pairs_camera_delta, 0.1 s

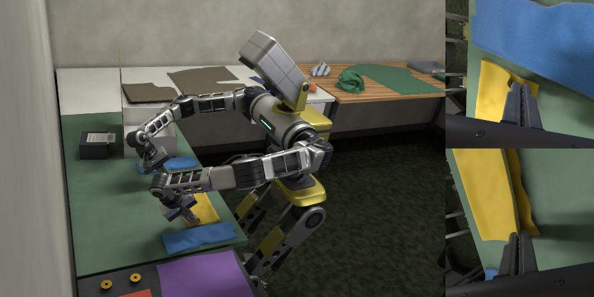R -215 115 1485, 49 73 48, -82 57 -2, 2. L -106 242 1291, 41 61 68, -82 57 -3, 2. Base. Camera 895, 11 -86 -50

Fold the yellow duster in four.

R: position x=+0 y=+0 z=+0 rotation rx=+0.1 ry=+0.1 rz=-0.1 grip=+1 | L: position x=+0 y=+0 z=+0 rotation rx=-0.1 ry=+0.0 rz=+0.1 grip=+1 | base forward=+0 left=+0 turn_left=+0.0
